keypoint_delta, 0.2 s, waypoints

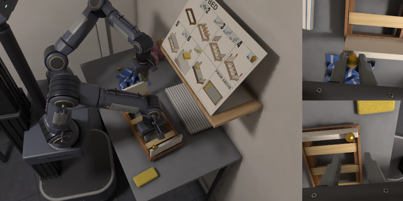R 10 1067 593, 0 100 0, -87 0 -49, 38. L -27 1074 931, 0 100 0, -87 0 -49, 19. Base. Camera 2019, 1 81 59, 100 -1 0

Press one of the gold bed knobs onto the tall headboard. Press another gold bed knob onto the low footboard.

R500500500 L500505501516499509484499491 B500500500
